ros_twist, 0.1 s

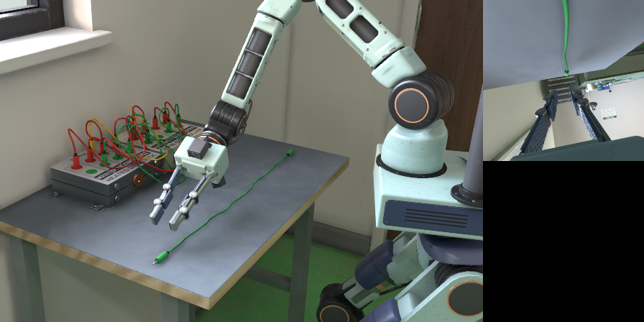R 502 261 68, 24 87 -43, -97 23 -7, 30. Base. Camera 200 1249 640, 15 -90 -40, -98 -18 3

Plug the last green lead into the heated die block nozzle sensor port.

twist: {linear: {x: -0.038, y: 0.023, z: -0.053}, angular: {x: 0.27, y: 0.12, z: -0.23}}
gripper: {position: 0.030}
cmd_vel: {linear: {x: 0.000, y: 0.000}, angular: {z: 0.00}}
